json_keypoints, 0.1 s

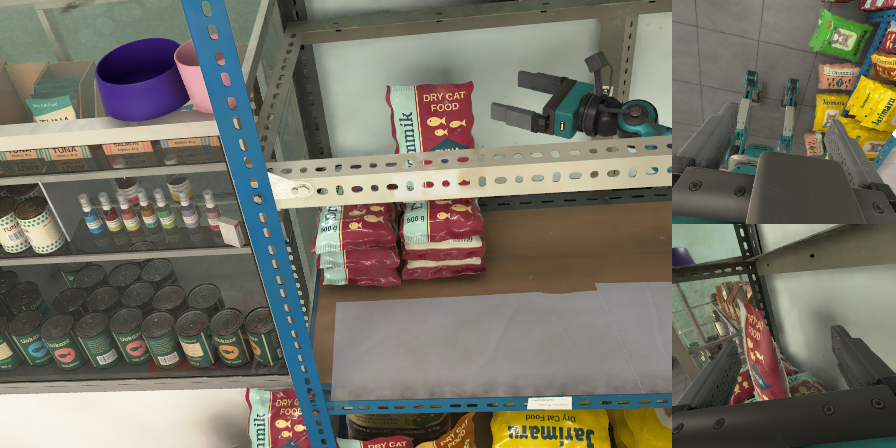R 273 -869 350, 86 -51 0, -51 -86 -1, 94. L 408 -33 330, 0 0 -100, 0 -100 0, 94. Camera 392 251 1105, 14 -73 -67, -99 -7 -14
{"right": {"points": [169.9, -808.3, 350.1, 302.2, -820.1, 350.4, 244.4, -918.3, 349.6]}, "left": {"points": [408.4, -32.6, 450.0, 408.4, -89.8, 330.1, 408.4, 24.2, 330.0]}}

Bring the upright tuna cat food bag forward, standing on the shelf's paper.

{"right": {"points": [181.6, -810.7, 351.7, 314.2, -819.5, 351.7, 258.5, -919.0, 351.3]}, "left": {"points": [408.2, -32.4, 450.1, 408.2, -89.6, 330.2, 408.2, 24.4, 330.0]}}
